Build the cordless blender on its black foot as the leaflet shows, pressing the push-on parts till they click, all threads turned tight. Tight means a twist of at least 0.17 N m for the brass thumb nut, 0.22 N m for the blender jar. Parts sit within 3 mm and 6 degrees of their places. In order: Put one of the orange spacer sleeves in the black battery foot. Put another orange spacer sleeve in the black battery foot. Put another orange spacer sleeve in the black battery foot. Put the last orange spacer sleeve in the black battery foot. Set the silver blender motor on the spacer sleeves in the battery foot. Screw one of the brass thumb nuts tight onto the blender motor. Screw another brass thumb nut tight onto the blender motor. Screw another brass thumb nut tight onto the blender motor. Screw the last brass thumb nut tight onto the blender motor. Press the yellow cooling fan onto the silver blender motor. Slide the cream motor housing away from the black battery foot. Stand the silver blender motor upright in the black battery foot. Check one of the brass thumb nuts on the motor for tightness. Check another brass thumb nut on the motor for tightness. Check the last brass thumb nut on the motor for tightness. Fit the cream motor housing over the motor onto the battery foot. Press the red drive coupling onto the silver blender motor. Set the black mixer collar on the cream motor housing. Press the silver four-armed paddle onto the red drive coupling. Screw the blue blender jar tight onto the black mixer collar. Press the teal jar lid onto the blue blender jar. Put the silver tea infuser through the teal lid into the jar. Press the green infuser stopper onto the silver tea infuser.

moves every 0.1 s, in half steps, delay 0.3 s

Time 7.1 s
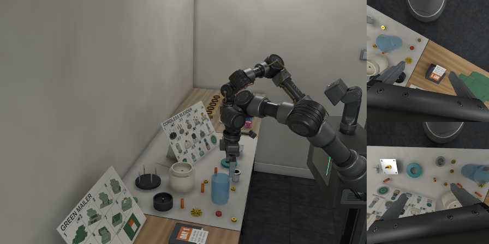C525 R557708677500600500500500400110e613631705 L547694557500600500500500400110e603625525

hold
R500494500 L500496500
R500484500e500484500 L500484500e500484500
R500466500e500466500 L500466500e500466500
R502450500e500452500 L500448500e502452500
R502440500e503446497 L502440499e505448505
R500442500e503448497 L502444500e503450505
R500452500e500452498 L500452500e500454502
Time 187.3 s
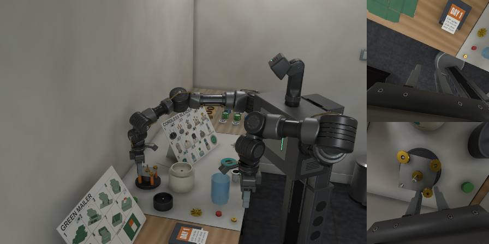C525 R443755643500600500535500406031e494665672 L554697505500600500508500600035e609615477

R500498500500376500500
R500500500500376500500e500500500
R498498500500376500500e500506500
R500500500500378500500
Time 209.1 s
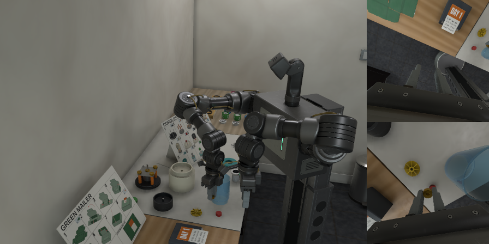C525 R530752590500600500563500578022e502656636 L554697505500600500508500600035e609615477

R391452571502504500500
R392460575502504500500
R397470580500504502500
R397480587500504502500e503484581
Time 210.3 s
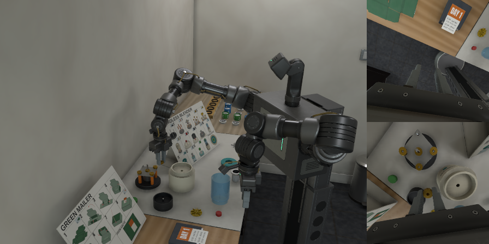C525 R470735636501600500569500572022e498644686 L554697505500600500508500600035e609615477

R435552567501504502500
R454566545e488560499
R478562522
R492548508
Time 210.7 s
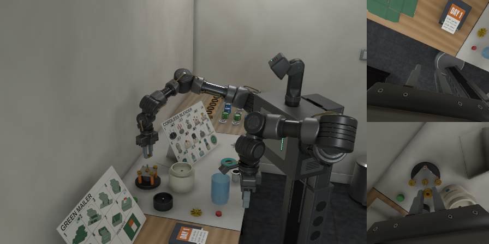C525 R452737653501600500571499571022e498647689 L554697505500600500508500600035e609615477

R500528500500500500500
R502516499
hold
hold
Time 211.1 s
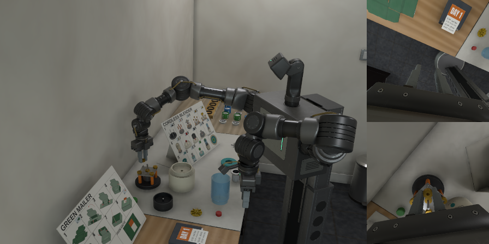C525 R446748660500600500571500570022e496656688 L554697505500600500508500600035e609615477

hold
R500502500
R500506498
R499510498
R499512498
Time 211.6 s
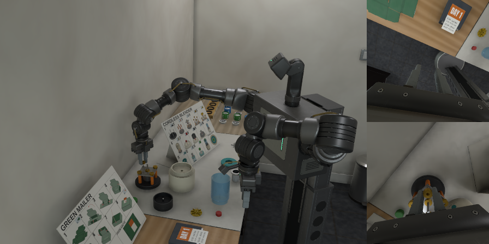C525 R446751660500600500572500570022e496658688 L554697505500600500508500600035e609615477

R500512500
R500512500
R500512500
R500512500
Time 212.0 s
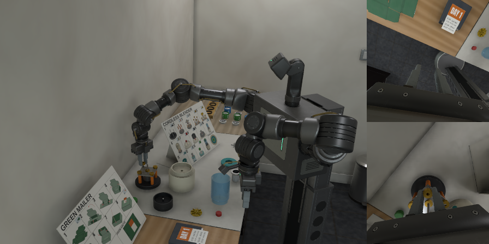C525 R446752659500600500572500570022e496659687 L554697505500600500508500600035e609615477

R500512500
R500512500
R500514500
hold
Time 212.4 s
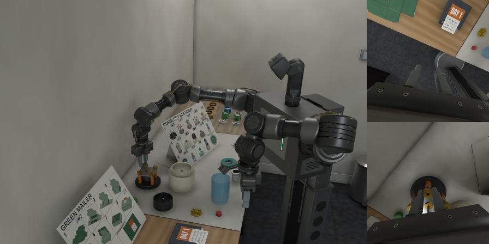C525 R446755659500600500572500570022e496660687 L554697505500600500508500600035e609615477

R500500500
hold
hold
hold
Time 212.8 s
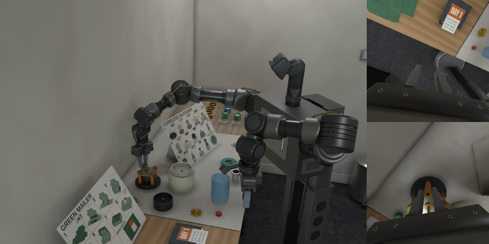C525 R446755659500600500572500570022e495661687 L555697505500600500508500600035e609615477

hold
hold
R500502500500550500500
R500504500500598500500
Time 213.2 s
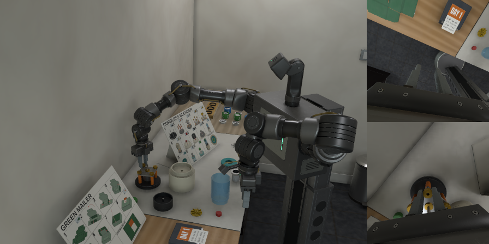C525 R446755659500600500572500570022e496661687 L554697505500600500508500600035e609615477

R502504500500630500500
R502504500500636500500
R502504500500638500500e498520510
R502504499500636500500e499510504
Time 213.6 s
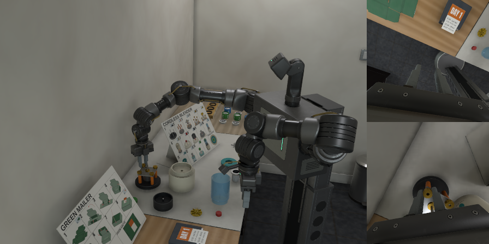C525 R446755659500600500593500537022e496664688 L554697505500600500508500600035e609615477

R502504499500636500500e497500503
R502504499500636500500
R502504499500636500500e499502504
R502504499500636500500e500498502
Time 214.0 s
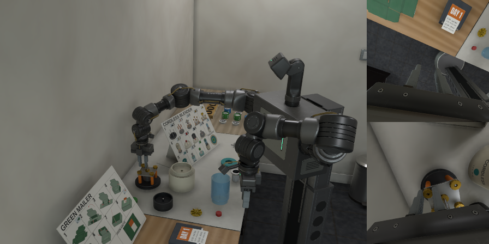C525 R446755659500600500592500462022e496666689 L554697505500600500508500600035e609615477

R502504499500638500500
R502504499500628500510e500510502
R502504499500588500500 Le500502500
R502504499500540500500
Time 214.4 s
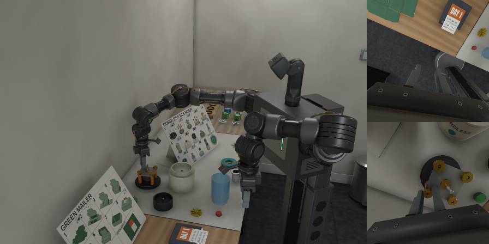C525 R446755659500600500528500404022e496666689 L554697505500600500508500600035e609615477

hold
R498494500500492500500
R500496500500450500500e499480496
R498494500500406500500
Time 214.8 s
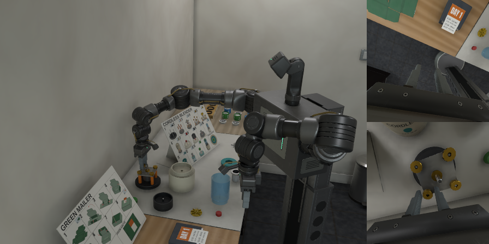C525 R447756659500600500468500405032e496669690 L554697505500600500508500600035e608615477

R500494500500376500500
R500498500500368500500
R500500500500366500500
R500500500500366500500
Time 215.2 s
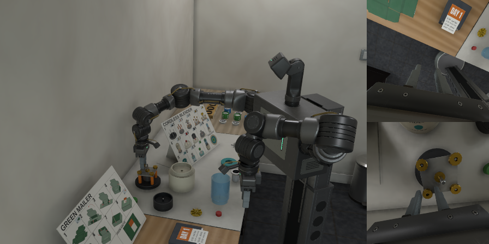C525 R446755659500600500496500400032e496666689 L554697505500600500508500600035e609615477

R500498500500366500500
R502498500500366500500e500490498
R500500500500366500500
R500500500500366500500e500500500
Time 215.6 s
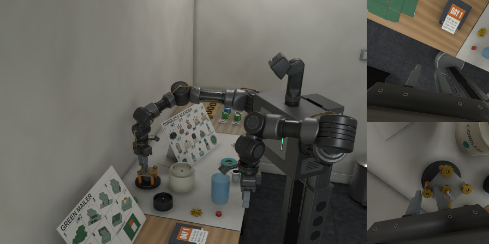C525 R446755659500600500574500433032e496662688 L554697505500600500508500600035e608615477

R500500500500366500500e500502500
R500500500500366500500e500504502
R500500500500368500500
R500498500500376500468e500498500
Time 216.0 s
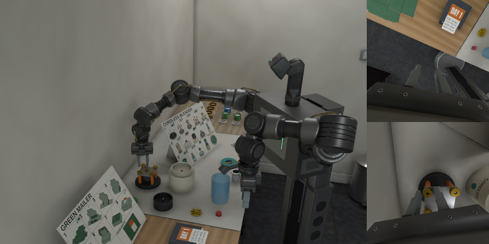C525 R446755659500600500599500514032e496660687 L554697505500600500508500600035e609615477

R500500500500416500500
R500500500500462500500
hold
hold
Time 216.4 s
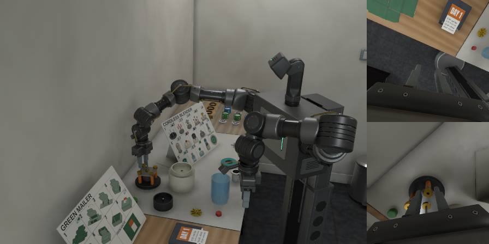C525 R446755659500600500553500585032e496660687 L554697505500600500508500600035e608615477

hold
hold
hold
R500500500500548502500
R500502498500598502500
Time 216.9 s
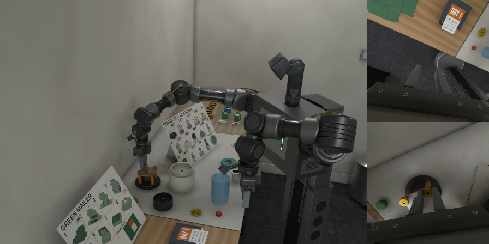C525 R446755659500600500538499592022e496661687 L554697505500600500508500600035e609615477

R500502500500630502500
R500502500498634500500
R500502500498632500500e501520506
R500502500500634500500e500510502
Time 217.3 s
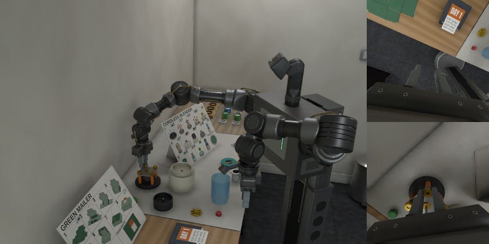C525 R446755659500600501571500571022e496662688 L554697505500600500508500600035e609615477

R500502500500634500500e500500498
R500502500500634500500
R502502499500634500500e500500502
R502502499500634500500e500498502
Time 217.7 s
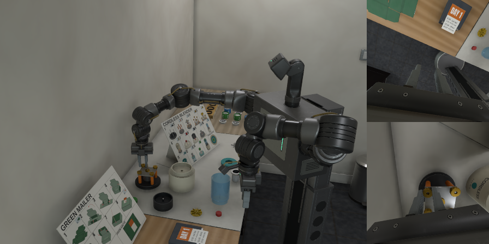C525 R446755659500600500600500491022e496666689 L554697505500600500508500600035e609616477

R502502499500632500500e500496502
R502502499500634500500e499504504
R502502499500634500500
R502502499500624500510
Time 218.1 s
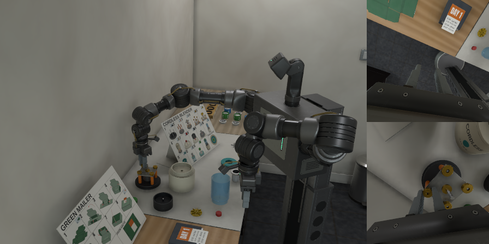C525 R446755659500600500556500417022e495666689 L554697505500600500508500600035e608615477

R502502499500584500500
R502502499500538500500
hold
R500498500500492500500
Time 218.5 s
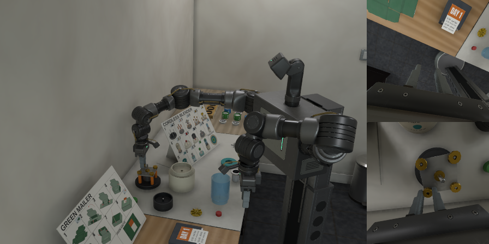C525 R446755659500600500476500403022e496668689 L554697505500600500508500600035e609615477

R500498500500450500500e499482498
R500498500500406500500
R502498500500374500500
R500498500500366500500
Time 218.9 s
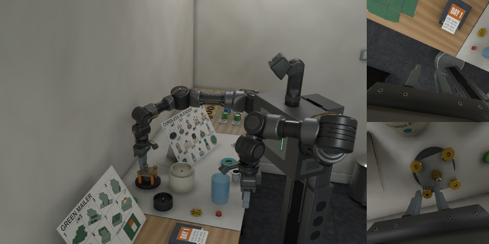C525 R446755659500600500471500404032e496669689 L554697505500600500508500600035e609615477

R500498500500366500500
R500498500500366500500e500470492
R502500500500368500500
R500500500500366500500e500484498
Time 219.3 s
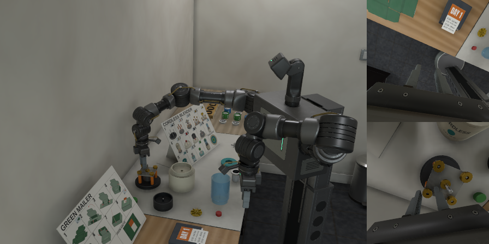C525 R446755659500600500549500413032e496665689 L554697505500600500508500600035e609615477

R500500500500366500500e500500500
R500500500500366500500e500504500
R500500502500368500500e500504502
R500500500500366500500
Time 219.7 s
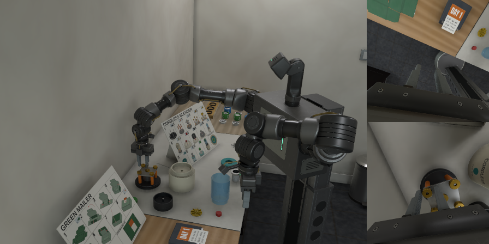C525 R446755659500600500598500482032e496661687 L554697505500600500508500600035e608615477

R500498500500366500500e500502500
R500498500500374500469
R500500500500416500500
R500500500500462500500
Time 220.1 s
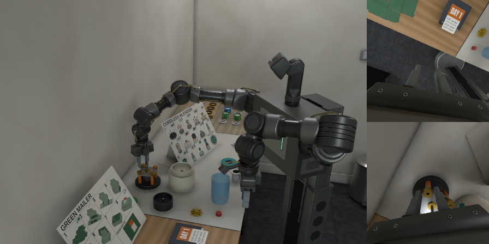C525 R446755659500600500577500564032e496661687 L554697505500600500508500600035e608615477

R500500500500492500500
hold
hold
hold
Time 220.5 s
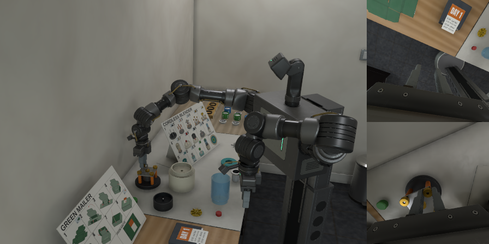C525 R446755659500600500538500592021e496660687 L554697505500600500508500600035e609615477

hold
R500502500500548502500
R500504500500598502500
R502504500500632500500
R502504500498634500500
R502504500498636500500
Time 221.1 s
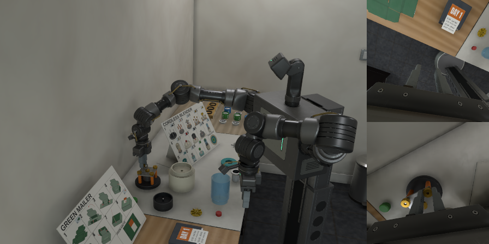C525 R446755659499600500553500585021e496661687 L554697505500600500508500600035e609615477

R502504500500634500500e500516502
R502504500500634500500e498502500
R502504500500634500500e498498500
R502504500500634500500e498502501
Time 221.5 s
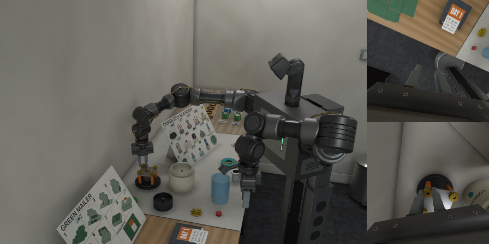C525 R446755659499600500599500513020e496666689 L554697505500600500508500600035e609615477

R502504500500636500500e498500501
R504504501500634500500e500502502
R504504499500634500500e497502503
R504504499500634500500
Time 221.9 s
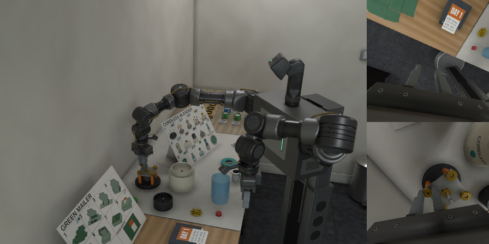C525 R446755659500600501574501432020e495666689 L554697505500600500508500600035e609615477

R504504499500626500511
R504504499498588500500
hold
R502502500500510500500
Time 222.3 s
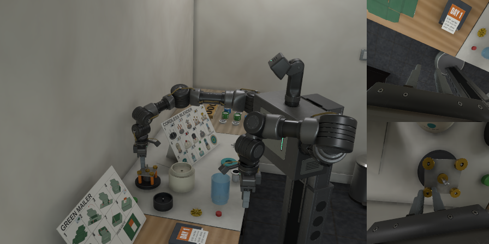C525 R446755659500600501495501400020e496667689 L554697505500600500508500600035e609615477

R500498500500494500500
R500498500500452500500e501484496
R500498500500404500500
R500496500500374500500
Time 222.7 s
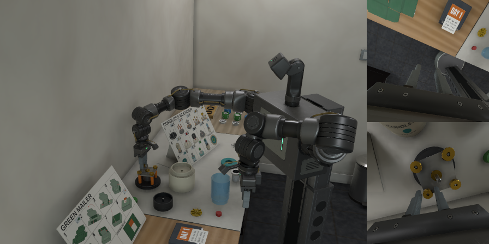C525 R446755659500600500468500405031e496669690 L554697505500600500508500600035e609615477

R502500500500368500500
R500498500500366500500e501474496
R498500500500366500500
R500500500500366500500
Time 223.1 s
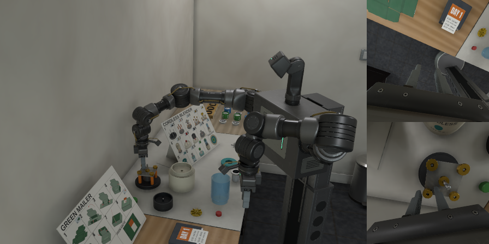C525 R446755659500600500528500404031e496666689 L554697505500600500508500600035e608614477

R500496500500366500500e500486498
R501500502500368500500e500496500
R500500500500366500500e499506504
R500502500500366500500
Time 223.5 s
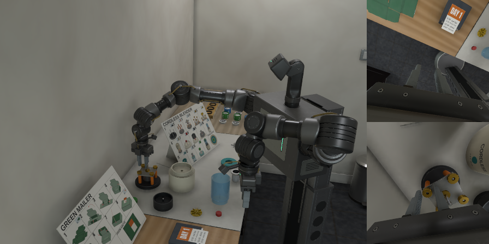C525 R446755659500600500592500460031e496662688 L554697505500600500508500600035e609616477

R500500500500366500500e500498500
R500500500500366500500e500498500
R500498498500374500469
R500498500500414500500e500498500
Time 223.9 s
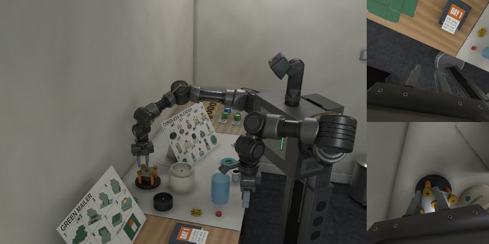C525 R446755659500600500589500546031e496661688 L554697505500600500508500600035e609615477

hold
hold
hold
hold
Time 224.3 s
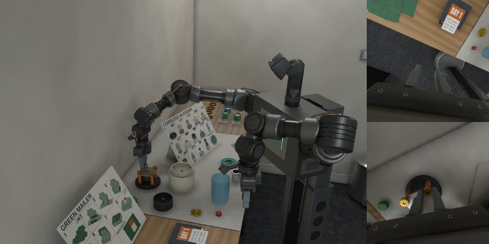C525 R446755659500600500539500592021e496660687 L554697505500600500508500600035e609615477

R500500500500548502500
R500502500500598502500
R500502500500630500500
R500502502500634500500
R500502502500634500500e499520504
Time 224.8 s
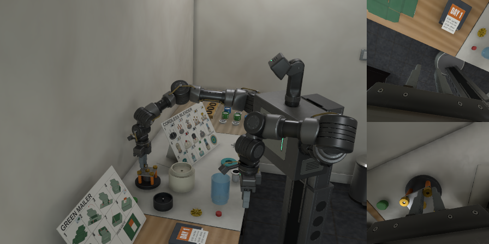C525 R446755659500600500545500589021e496661688 L554697505500600500508500600035e609615477

R501502502500634500500e499510504
R501502502500634500500e500502502
R501502502500634500500e500498500
R502502500500634500500e498500501
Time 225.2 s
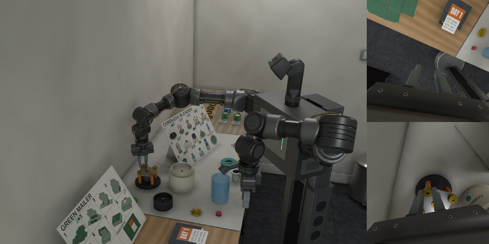C525 R446755659500600500597500524021e496666689 L554697505500600500508500600035e609615477

R504502501500634500500e501500502
R504502501500632500500e502498500
R504502501500632498500
R504502499500632498500e499510496
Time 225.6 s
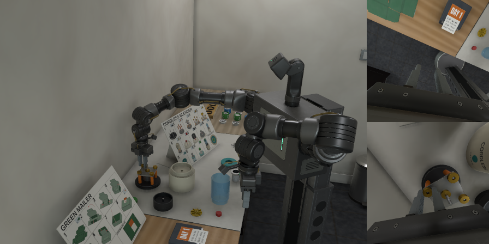C525 R446755659500600500580500440021e495666689 L554697505500600500508500600035e609615477

R504502499500626498510
R505502497500586500500
hold
R500498498500508500500
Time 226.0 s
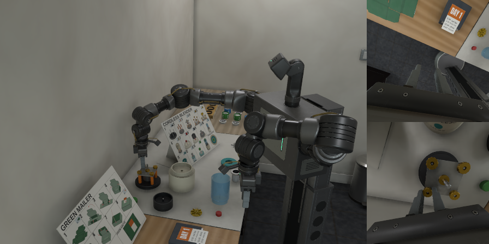C525 R446755659500600500505500400021e496667689 L554697505500600500508500600035e609615477

R500498500500492500500
R500498502500450500500
R500498502500404500500
R500498500500376500500e501472494
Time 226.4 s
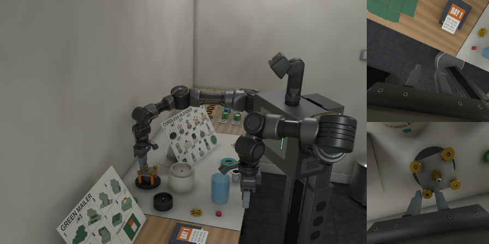C525 R446755659500600500468500405031e496669689 L554697505500600500508500600035e608615477

R500500498500368500500
R500498498500366500500
R500498500500366500500
R502500500500366500500
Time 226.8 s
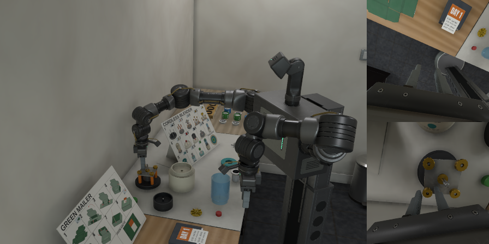C525 R446755659500600500528500404031e496665688 L554697505500600500508500600035e608615477

R500500502500366500500
R502500500500368500500e500496498
R500498500500368500500e500502498
R500500500500368500500e500506500
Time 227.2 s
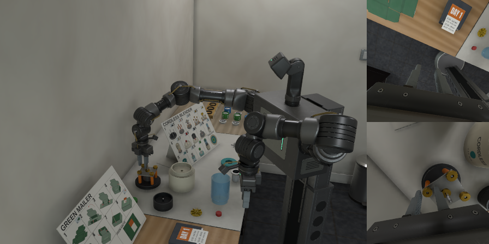C525 R446755659500600500587500451031e496662688 L554697505500600500508500600035e608615477

R498500500500366500500e500498500
R500498500500368500500e500498500
R502500500500374500469e500502500
R500498500500416500500
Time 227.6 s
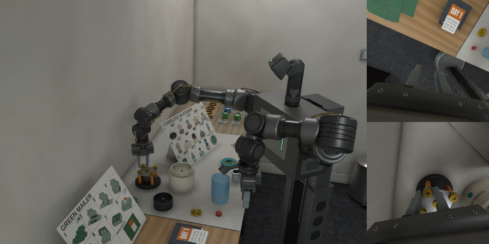C525 R446755659500600500593500536031e496661688 L554697505500600500508500600035e609615477

R500500500500460500500
hold
hold
hold
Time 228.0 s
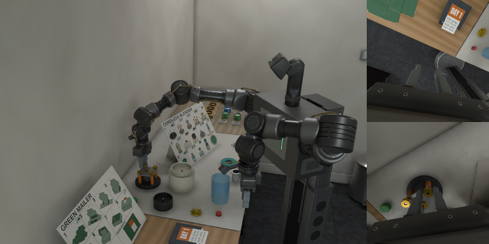C525 R446755659500600500540500592022e496661687 L554697505500600500508500600035e608615477

R499502498500550502500
R499504498500598502500
R498504500500632502500
R500504500500634500500
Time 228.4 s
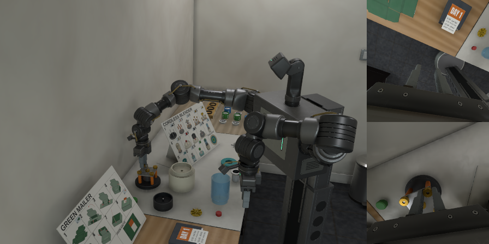C525 R446755659500600500538500593022e496661687 L554697505500600500508500600035e608615477

R500504500500634500500e499520504
R500504500500634500500e498510501
R500504500500634500500e498504500
R500504500500636500500e498502500
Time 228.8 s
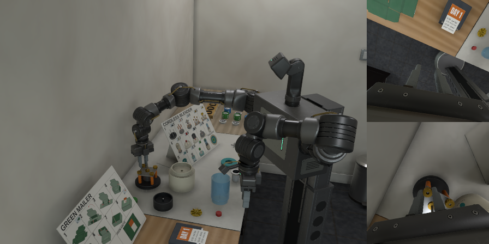C525 R446755659500600500590500544022e496665689 L554697505500600500508500600035e609615477

R502504500500636500500e500502502
R502504499500634500500e500502502
R502504499500632500500e497500503
R502504499500634500500e497502503
